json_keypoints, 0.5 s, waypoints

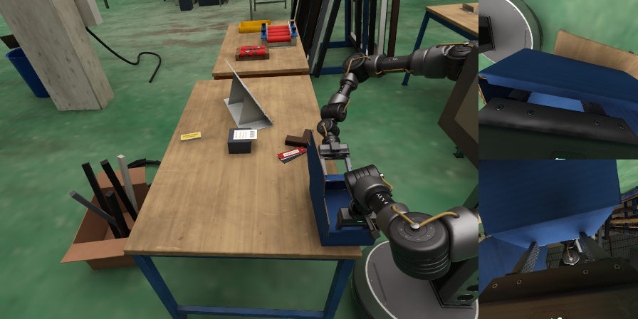R 457 -95 906, -3 96 -29, -100 -3 0, 79. L 431 85 796, 0 -9 -100, 100 3 0, 79. Base. Camera 713 655 1633, 11 -75 -65, -99 -7 -9
{"right": {"points": [460.4, -209.4, 941.0, 506.7, -93.2, 906.2, 407.6, -96.1, 905.7]}, "left": {"points": [430.9, 95.6, 915.1, 480.8, 86.3, 795.6, 381.8, 83.2, 795.5]}, "base": [0.0, 0.0, 0.000]}

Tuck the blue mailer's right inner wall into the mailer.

{"right": {"points": [459.7, -172.1, 898.6, 506.9, -56.9, 861.9, 407.9, -58.8, 862.2]}, "left": {"points": [431.2, 96.1, 905.2, 480.9, 85.0, 785.8, 381.9, 82.6, 785.8]}, "base": [0.1, 0.0, 0.000]}
